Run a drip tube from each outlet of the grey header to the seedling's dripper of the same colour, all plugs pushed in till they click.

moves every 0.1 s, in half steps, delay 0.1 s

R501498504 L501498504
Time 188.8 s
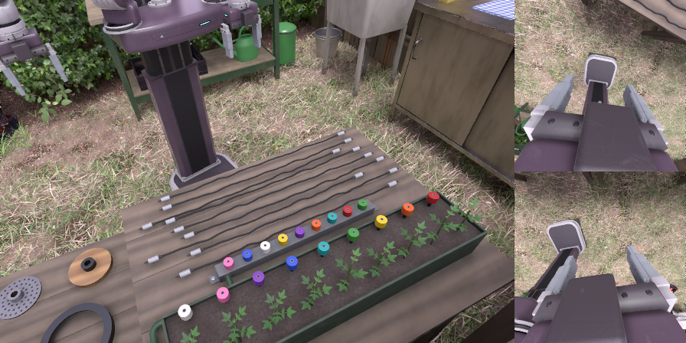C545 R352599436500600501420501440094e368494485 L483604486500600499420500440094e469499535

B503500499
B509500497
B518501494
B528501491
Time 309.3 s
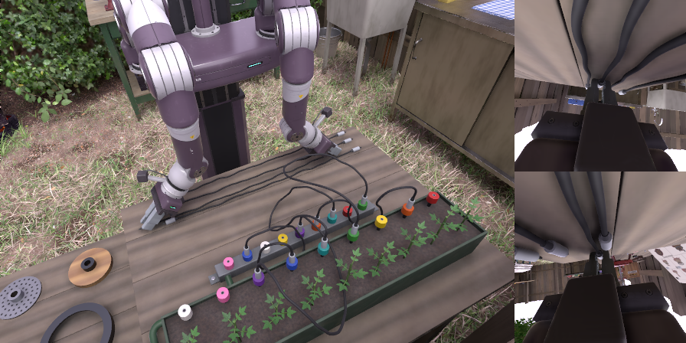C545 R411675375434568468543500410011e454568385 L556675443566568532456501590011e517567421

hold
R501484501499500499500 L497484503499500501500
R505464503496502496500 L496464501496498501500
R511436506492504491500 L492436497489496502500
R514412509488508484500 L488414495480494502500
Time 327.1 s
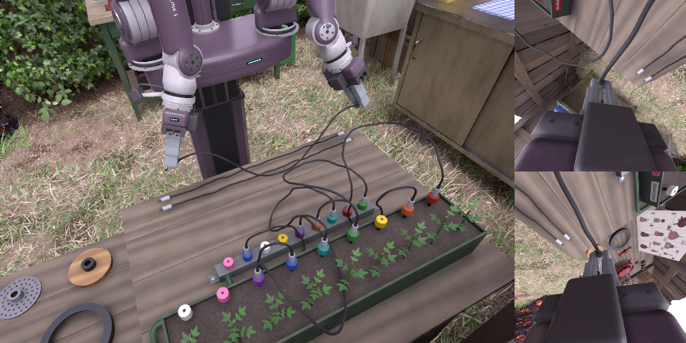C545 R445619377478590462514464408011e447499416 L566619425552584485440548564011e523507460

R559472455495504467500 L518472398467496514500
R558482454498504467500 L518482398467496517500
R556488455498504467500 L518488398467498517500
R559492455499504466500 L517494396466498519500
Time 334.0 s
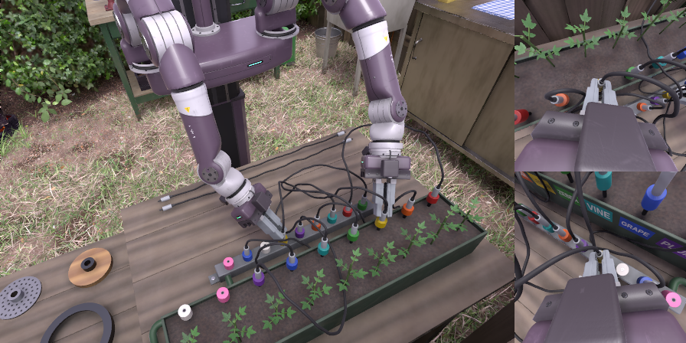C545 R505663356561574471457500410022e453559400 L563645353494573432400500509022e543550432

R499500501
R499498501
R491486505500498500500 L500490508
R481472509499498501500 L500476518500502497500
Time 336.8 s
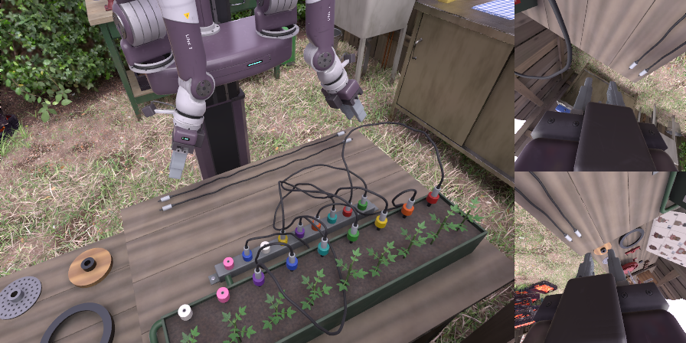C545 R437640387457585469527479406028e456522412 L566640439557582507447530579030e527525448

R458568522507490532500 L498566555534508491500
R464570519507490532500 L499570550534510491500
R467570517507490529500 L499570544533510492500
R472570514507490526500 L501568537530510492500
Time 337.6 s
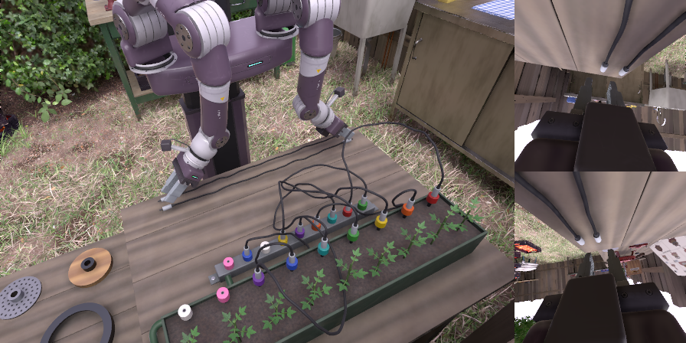C545 R424667393433568469542500409028e470559405 L566667455566568531458500591030e528559433

R497508503 L497508503
R499502501
hold
hold
hold
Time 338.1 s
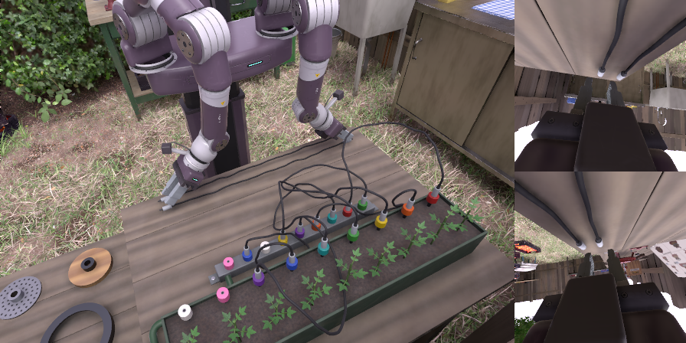C545 R424668393434568469542500409028e469560405 L566669455566568531458500591030e528560433

hold
R489510497500500500494 L507508505500500500492
R482524492500502500500 L514518506
R485528492 L512522505
R492524497 L505522503
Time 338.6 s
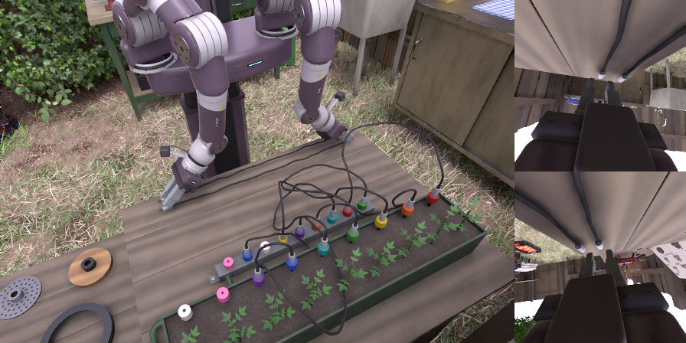C545 R422672392433568470541500409022e467564402 L568671456566568531458500591022e531564434

R497516500 L503518503
R499510501 L500510503
L499504501
R499502501
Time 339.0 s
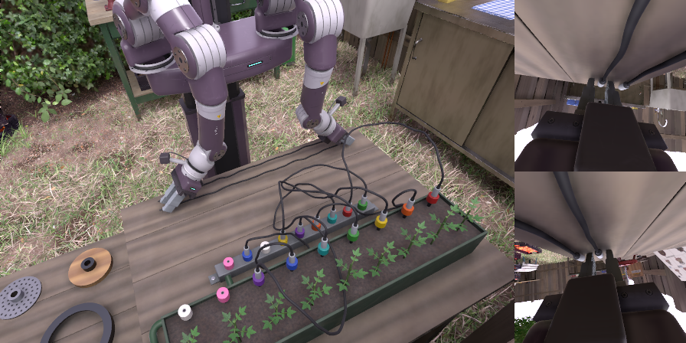C545 R421675391433568470541500409022e467567402 L569675456566568531458500591022e531567434

hold
R499500501500500500478 L499498501500500500478
hold
R500500500
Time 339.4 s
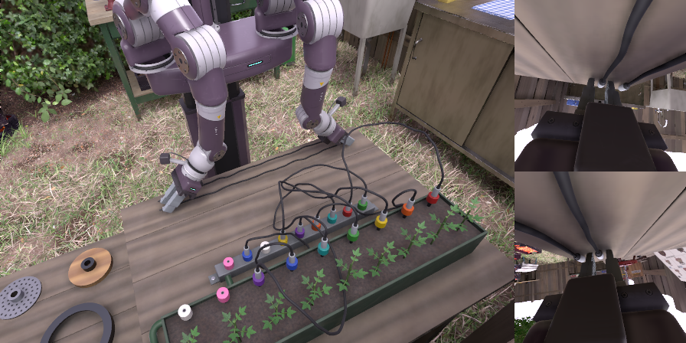C545 R421675391433568470541500409011e467567402 L569675456566568531458500591011e531567434

hold
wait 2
R501484501499500499500 L496484501497500500500
R504464502499500496500 L494464500494498500500
R508436506493502490500 L492436497490496501500
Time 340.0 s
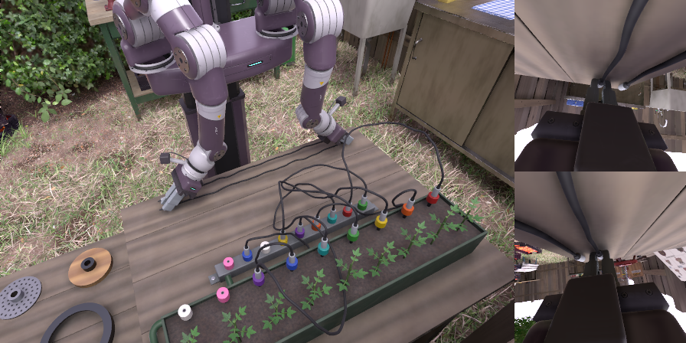C545 R422673391434568469541499409011e467563403 L568673456566569530458501591011e531563434

R512414508489504485500 L486416494483494502500
R515402508487506479500 L482404495476492503500
R516398509486508478500 L481400493473490503500
R519396507484506476500 L481398490473490503500
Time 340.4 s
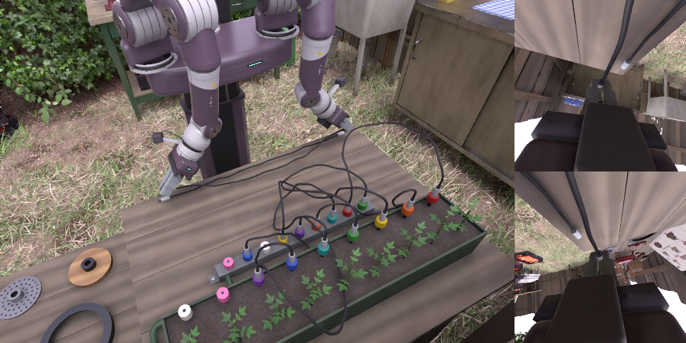C545 R425655392443574465538486408011e462539409 L565654454564574522454514588011e528539442

R521398503484506476500 L481400485471490504500
R524400494486506475500 L480402478471490504500
R531402483486506475500 L476406468471490504500
R536410465484504474500 L473414452471492504500
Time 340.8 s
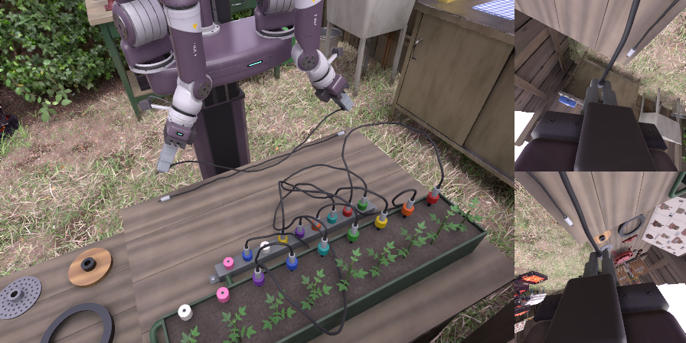C545 R431633392456580459530470410011e451515422 L561633450560579509448531579011e521516456

R541422447484504474500 L471426435471492507500
R546438426484504474500 L469442420471492507500
R551452414487502474500e479470495 L469456409470492508500
R550464406487500474500e487486482 L470468403470494508500
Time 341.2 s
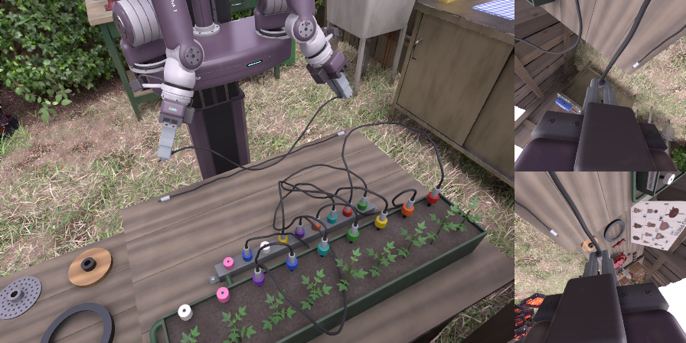C545 R440618379471582451520455413011e443504425 L554618436557582495442544568011e515505462

R551476404486500472500e487500479 L470478401470496508500
R549484402487500471500e490506492 L468488402468496510500e492498470
R549488402489498470500e492520473 L467490401470494511500e494500463
R548492401489498470500 L463494399471496513500
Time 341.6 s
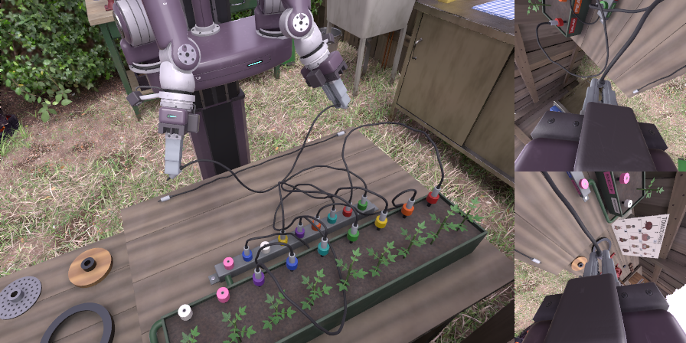C545 R451613358488582444509445417011e441506420 L548614415552583479436554554011e513505457

R548496403490498468500 L460496399471496513500
R546494408493498468500 L454498398470496514500
R543494416495498470500 L449498401470496514500
R539494424496496469500 L439500405471496515500
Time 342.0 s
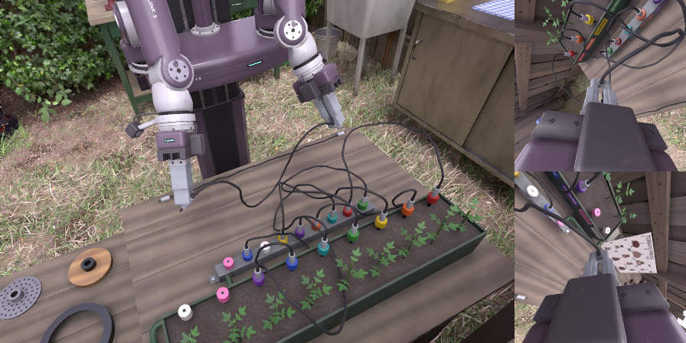C545 R461613337506580440497440420011e440514411 L539614393545581463429558540011e510510452

R536496433499496469500 L433500407472496517500
R529500442502498469500 L427500413475496520500
R525502450504498469500 L422502419475496523500
R522502464507498469500 L416502425475496523500
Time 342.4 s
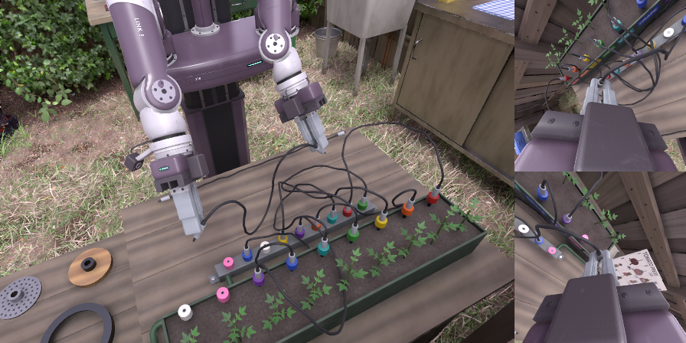C545 R469613323525577441485443419011e438523406 L524614373537578450420554526011e505516446

R517502474511498471500 L413502430478496523500
R511506482516498473500 L407506436480494526500
R509512489517500474500 L406514440483494526500
R507518493518502475500 L407524444484492527500
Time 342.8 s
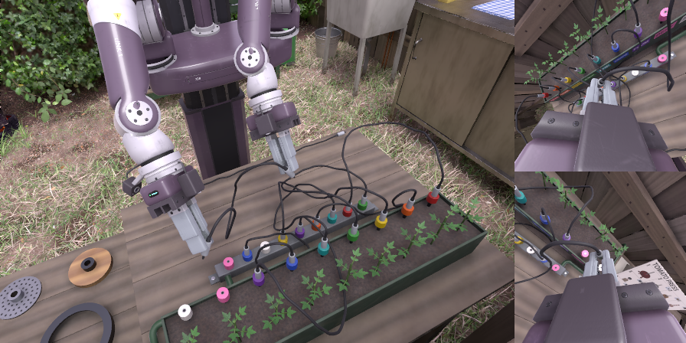C545 R472615317541575449475456414011e435528399 L505615358526575440411543515011e499524441

R506522495520504477500 L411534448486492529500
R504532496521504478500 L419550455489490529500
R504540499522504480500 L426564459490490528500
R504546499522506483500 L437576465490488528500
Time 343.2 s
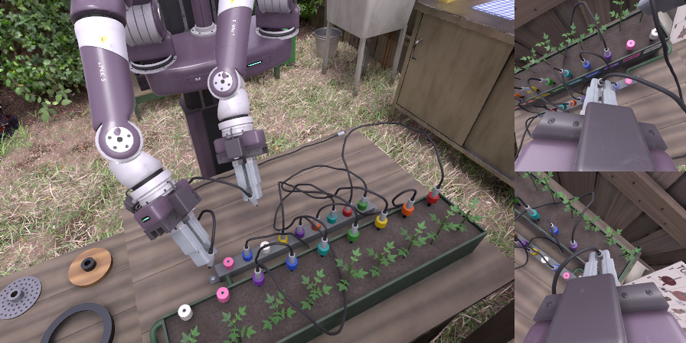C545 R473621315553575459466475409011e433535391 L487625347516574435403525505011e492538434

R503552500524508484500 L448584472491488529500
R504552502521508484500 L459588481494488527500
R503552503518506487500 L470588487496488522500
R501544501512504492500e497528484 L479578492495492515500e492582488
